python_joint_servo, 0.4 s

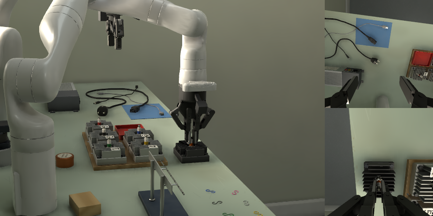R joints 62 63 74 96 -63 73 -70, 516 -135 67, 0 0 -100, -99 11 0, 9. L joints -32 15 -35 101 9 66 174, 432 357 260, 0 0 -100, 0 -100 0, 85. Camera -68 -1459 511, 34 91 -25, 94 -35 1
right.servo_j([1.079, 1.094, 1.295, 1.683, -1.105, 1.271, -1.218])
right.gripper.move(0.009)
left.servo_j([-0.559, 0.262, -0.609, 1.770, 0.163, 1.160, 3.044])
left.gripper.move(0.085)

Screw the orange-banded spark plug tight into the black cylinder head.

right.servo_j([1.080, 1.100, 1.300, 1.685, -1.113, 1.275, -1.220])
right.gripper.move(0.040)
